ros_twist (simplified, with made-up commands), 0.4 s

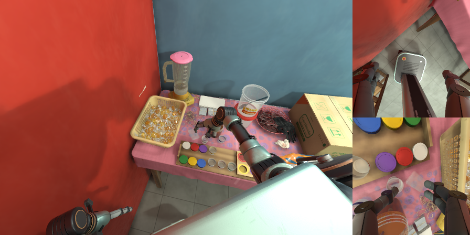R 529 -355 83, 27 25 -93, 69 62 37, 53, tips 0 -35 146, 12 34 146, -12 34 147. L 272 179 130, 6 -18 -98, 17 -97 19, 126, tips 0 75 145, 12 -74 147, -12 -74 147. Base. Camera 122 -29 863, 57 -23 -79, -37 -93 0

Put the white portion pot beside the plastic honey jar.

right_twist: {linear: {x: -0.034, y: -0.033, z: -0.019}, angular: {x: -0.44, y: 0.51, z: -0.13}}
right_gripper: {position: 0.053}
right_thumb: {thumb_x: 0.000, thumb_y: 0.000, thumb_z: 0.000}
right_index: {index_x: 0.000, index_y: 0.000, index_z: 0.000}
right_middle: {middle_x: 0.000, middle_y: 0.000, middle_z: 0.000}
left_twist: {linear: {x: 0.000, y: 0.000, z: 0.000}, angular: {x: 0.00, y: 0.00, z: 0.00}}
left_gripper: {position: 0.126}
left_thumb: {thumb_x: 0.000, thumb_y: 0.000, thumb_z: 0.000}
left_index: {index_x: 0.000, index_y: 0.000, index_z: 0.000}
left_middle: {middle_x: 0.000, middle_y: 0.000, middle_z: 0.000}
cmd_vel: {linear: {x: 0.000, y: 0.000}, angular: {z: 0.000}}
